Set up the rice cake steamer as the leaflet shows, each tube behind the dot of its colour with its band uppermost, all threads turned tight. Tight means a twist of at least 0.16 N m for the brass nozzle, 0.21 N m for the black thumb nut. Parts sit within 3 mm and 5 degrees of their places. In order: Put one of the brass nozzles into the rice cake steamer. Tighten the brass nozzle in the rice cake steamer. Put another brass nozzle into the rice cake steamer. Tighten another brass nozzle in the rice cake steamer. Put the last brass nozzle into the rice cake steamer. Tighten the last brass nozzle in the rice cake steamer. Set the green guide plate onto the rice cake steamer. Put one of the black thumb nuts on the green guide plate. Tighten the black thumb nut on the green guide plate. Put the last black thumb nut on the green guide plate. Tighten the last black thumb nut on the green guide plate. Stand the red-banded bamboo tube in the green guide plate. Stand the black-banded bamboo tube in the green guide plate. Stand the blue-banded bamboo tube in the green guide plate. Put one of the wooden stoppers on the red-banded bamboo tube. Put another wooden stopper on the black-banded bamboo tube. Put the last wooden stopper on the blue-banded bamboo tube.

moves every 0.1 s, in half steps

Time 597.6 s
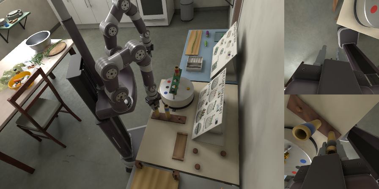C547 R478749442500600500415500447030e471623437 L477722545500600500481500402036e454601529

R498500499500500500490
R498500499500500500490e485502492
Re485502492
Re483504490
Re483504490
Re483504490
Re483504490
Re485504490
Re485504490
Re483504490
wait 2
R499490498
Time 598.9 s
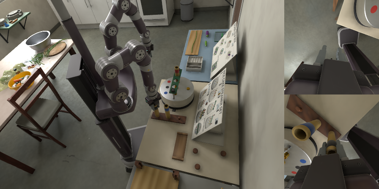C547 R478749442500600500415500447030e471623437 L477722545500600500481500402036e454601529

R499480498e506480505 Le499500498
R500462500e508464506 Le499500496
R501450504500502500500
R508446512500504500500
R514448521500504500500
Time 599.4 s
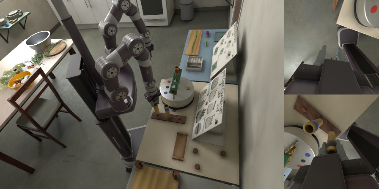C547 R478739443500600500414500449030e470613437 L477722545500600500481500402036e454601529

R516450527498504501500
R517452528500504500500
R516454527500504500500
R516458525500506500500
R515458523
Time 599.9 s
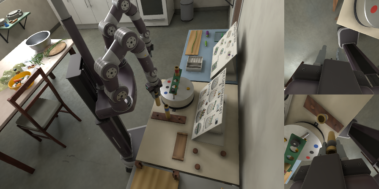C547 R483726450500600500412500452030e464604436 L477722545500600500481500402036e453601529

R515458523500504500500
R519452528500506500500
R529428544500508500500
R535408556500508500500
R536406558500508500500
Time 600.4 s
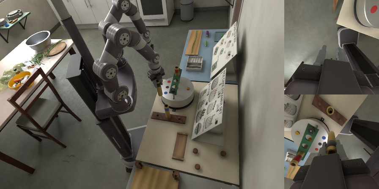C547 R490709461501600500409500458030e457597433 L477722545500600500481500402036e453601529

R531420549501506502500
R523444535
R514466521
R507484508
hold
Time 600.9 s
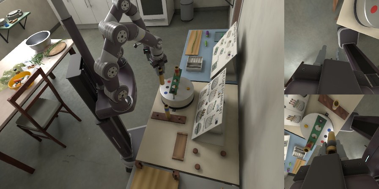C547 R495695469499600500408499460030e456594433 L477722545500600500481500402036e453601529

hold
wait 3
R497500497
hold
hold
hold
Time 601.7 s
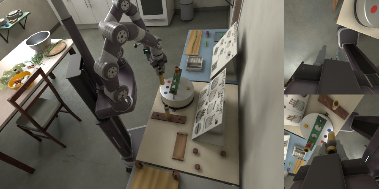C547 R495695469500600500408499460030e456594433 L477722545500600500481500402036e453601529

B505500500
B518499500
B531498500
B537498500
B533499500
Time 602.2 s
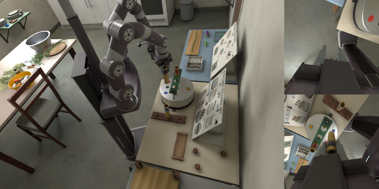C547 R506695470500600500408500460030e467594434 L488722546501600500481500402036e465601530

B521499500
hold
hold
hold
hold
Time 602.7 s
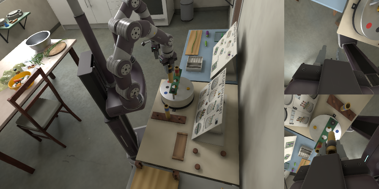C547 R509695470500600500408500460030e471594434 L492722546501600500481500402036e469601530

hold
hold
hold
hold
R494496500
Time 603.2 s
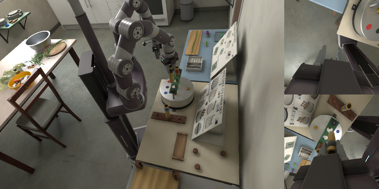C547 R511695470499600500408499460030e472594435 L494722546500600500481500402036e470601530

R502496508
R514494519500502500500
R523492537502506499500
R529494550501508498500
R526506545501508498500
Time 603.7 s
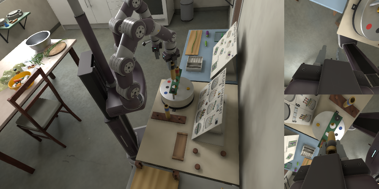C547 R516694478500600500407500463030e476596439 L493722546500600500481500402036e470601531

R515520529
R506526513502502499500
R501528502
R499526496
R497520497
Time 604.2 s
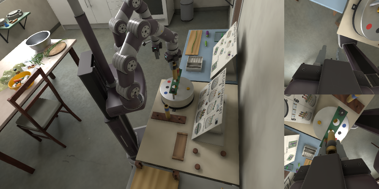C547 R518701482500600500406500466030e480600444 L493722546500600500481500402036e470601531

R498512499
R498506499
hold
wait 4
R499498496
hold
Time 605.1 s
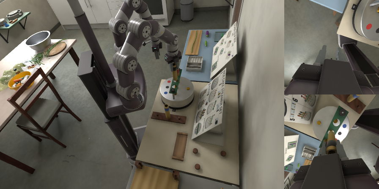C547 R518703482500600500406500466030e481601445 L493722546500600500481500402036e470601531

hold
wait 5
R499502498
R500506500
R500508500
R499508498
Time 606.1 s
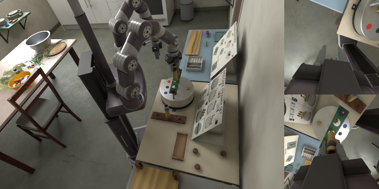C547 R519705483500600500406500466030e482602446 L493722546500600500481500402036e470601531

R499508498
R499508498
R499508498
R499506498
R497506497
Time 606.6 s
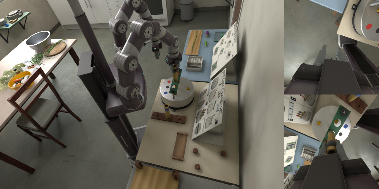C547 R519707483500600500406500466030e483603447 L493722546500600500481500402036e470601531

R497504497
hold
hold
R498510499
R497526497
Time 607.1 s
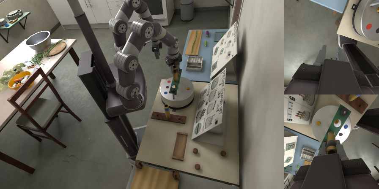C547 R519710483500600500406500466030e483604447 L493722546500600500481500402036e470601531

R497542497
R499552496
R499548498
R497536497
R497524497
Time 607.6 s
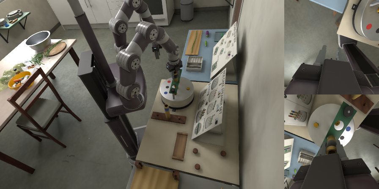C547 R519722483500600500406500466030e488610452 L494722546500600500481500402036e470601531

R497516497
R498508499
hold
hold
R499498498
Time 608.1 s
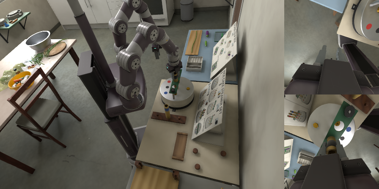C547 R519723483500600500406500466030e488611452 L493722546500600500481500402036e470601531

hold
hold
hold
R498498499500500500513
R498500499
hold
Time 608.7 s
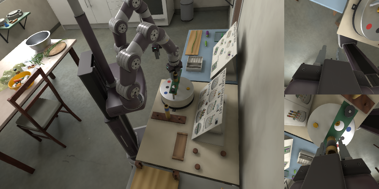C547 R519723483500600500406500466043e488611452 L493722546500600500481500402036e470601531

R499500496
hold
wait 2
R498492499
R498484499
R498468499
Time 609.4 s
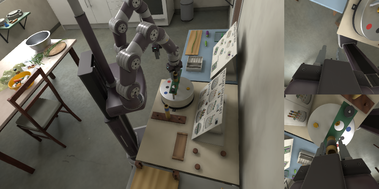C547 R519722483500600500406500466043e488611452 L493722546500600500481500402036e470601531

R497450497
R498442494500502500500
R497442488
R489454464500504500500
R483466434501506502508
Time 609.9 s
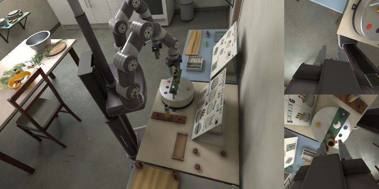C547 R518708479501600501405501467043e482602445 L493722546500600500481500402036e470601531

R469492407499502502500
R456520392498496501500
R447544390498492501500
R442556394498490501500
R442562402498488501500
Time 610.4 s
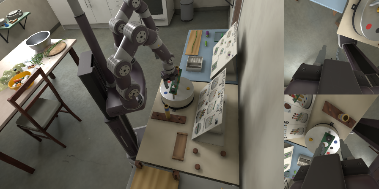C547 R507715453500600501407500464051e477599433 L493722546500600500481500402036e470601531

R446564407500488500500
R454558422500488500500
R464550442498492501500
R477542465498494499500
R489536482
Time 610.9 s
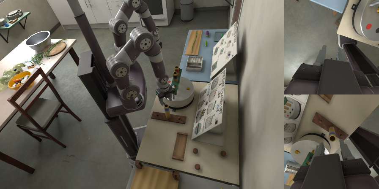C547 R497730435500600501410500456051e483605429 L493722546500600500481500402036e470601531

R496526493
R497518497
R499508498500500500500
R498502499
hold
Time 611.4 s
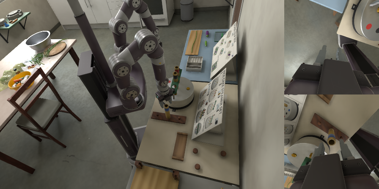C547 R497734434500600500410500456051e487609430 L493722546500600500481500402036e470601531

hold
hold
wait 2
R499508498
R499518498
R500534500e505534503 Le501500502
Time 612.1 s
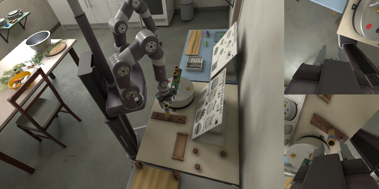C547 R497736434500600500410500456051e488610431 L493722546500600500481500402036e470601531

R499546502
R498548501
R498542499
R498530499
R498518499
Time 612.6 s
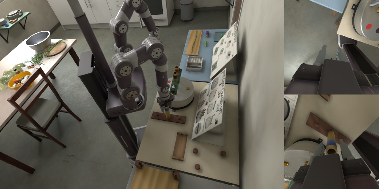C547 R497748435500600500410500456051e492622433 L493722546500600500481500402036e470601531

R499508498
Re465506487
Re463504486
R498498501500500500460e474502491 Le501500502
R498498501500500500460
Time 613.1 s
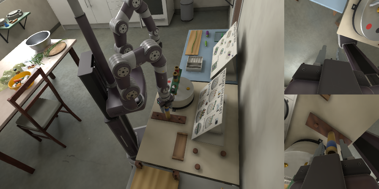C547 R497749435500600500410500456050e489623431 L493722546500600500481500402036e470601531

R498500499500500500460
R499500498500500500490
R499500498500500500490
R499500498500500500490
hold
hold
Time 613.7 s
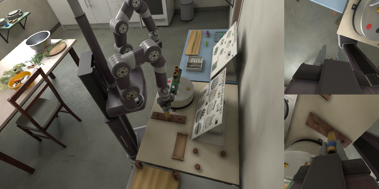C547 R497749435500600500410500456030e489623431 L493722546500600500481500402036e470601531

hold
hold
R499492498
R499482498
R498464501
R499446502e493450498 Le499500498
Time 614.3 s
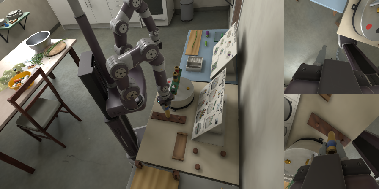C547 R497744435500600500410500456030e486620430 L493722546500600500481500402036e470601531

R500424506
R502406514
R503392526500502500500
R504382534500504500500
R508382541499504502500
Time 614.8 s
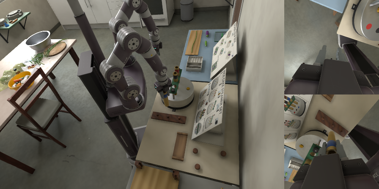C547 R497716441501600500409501458030e470600426 L493722546500600500481500402036e470601531

R513388550499504502500
R524402562501504502500
R537418570501506502500
R552450579501506502500
R561480582502506501500
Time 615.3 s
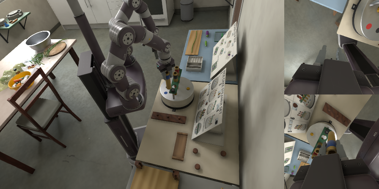C547 R507695459499600499407499462030e464593426 L493722546500600500481500402036e470601531

R556502569502504499500
R544514550
R522524527501502498500
R507528508
R500526500
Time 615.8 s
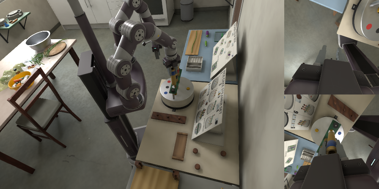C547 R514700469500600499407500464030e474597435 L493722546500600500481500402036e470601531

R498522499502500499500
R498516499
R499508498
R499502498
hold
hold
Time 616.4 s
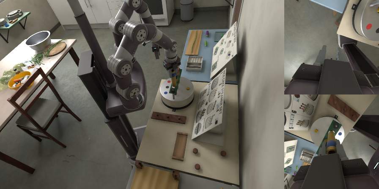C547 R514704469500600500407500464030e476599436 L493722546500600500481500402036e470601531

hold
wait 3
R498502499
R498504499
R500508500
R500508500
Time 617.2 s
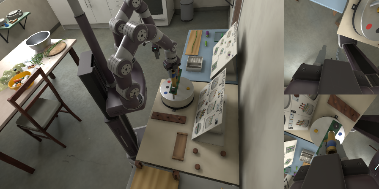C547 R515705469500600500407500464030e477599437 L493722546500600500481500402036e470601531

R498510499
R498510499
R498508499
R497506497
R497506497
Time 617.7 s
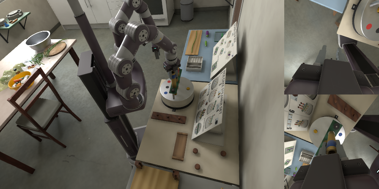C547 R514708469500600500407500464030e478601438 L493722546500600500481500402036e470601531

R499502498
hold
hold
hold
R497510497
R497524497
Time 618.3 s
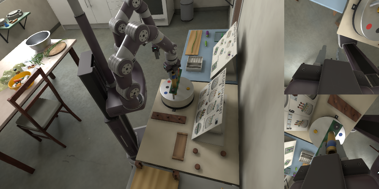C547 R514709469500600500407500464030e479601439 L493722546500600500481500402036e470601531

R498542499
R499552498
R497548497
R497536497
R498524499
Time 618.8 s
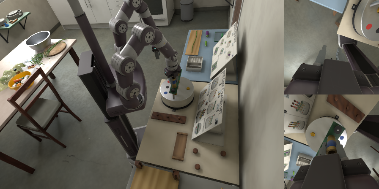C547 R515721469500600500407500464030e484607443 L494722546500600500481500402036e470601531

R498516499
hold
R497502497
hold
hold
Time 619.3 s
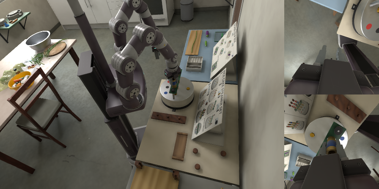C547 R514723469500600500407500464030e485608444 L493722546500600500481500402036e470601531

R499498498
hold
hold
hold
R498498499500500500514
R498500499
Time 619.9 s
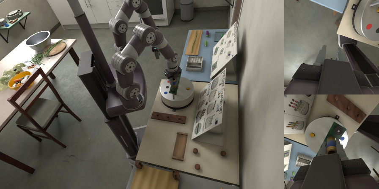C547 R515723469500600500407500464032e485608444 L493722546500600500481500402036e470601531

hold
hold
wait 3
R497492497
R497484497
R499468498
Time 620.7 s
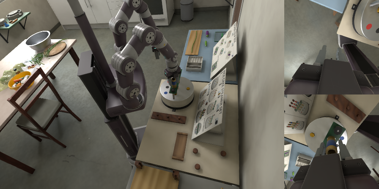C547 R514722469500600500407500464044e484608443 L493722546500600500481500402036e470601531

R499450498
R499444496
R500450492500502500500
R507462473500508500500
R515478446500516500504
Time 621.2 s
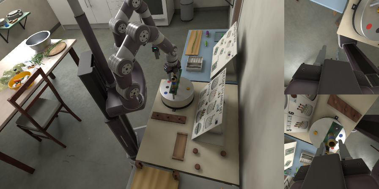C547 R515709466500600500406500466044e479601437 L493722546500600500481500402036e470601531

R523492414500524500500
R528500390498530501500
R531506376498532501500
R527512371498534501500
R527512371498534501500
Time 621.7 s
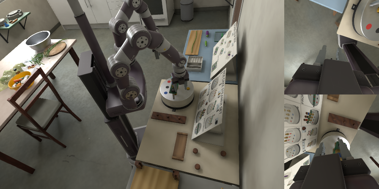C547 R523710438499600501400500493048e481599425 L493722546500600500481500402036e470601531

R527512371498534499500
R529514371496536499500
R529514373496536499500
R534514373496534499500
R538516374496532499500
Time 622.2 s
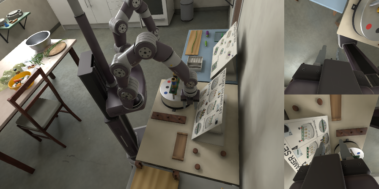C547 R532713404499600501403499525048e488603410 L493722546500600500481500402036e470601531

R543520375498530499500
R546522378498528499500
R551526381496526499500
R556532384496522499500
R558544393498518499500
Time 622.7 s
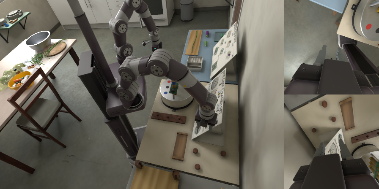C547 R545720372499600501412499548048e501615393 L493722546500600500481500402036e470601531

R561558403498514499500
R565576425
R565594452
R559606481497496497500
R551608504497490497500
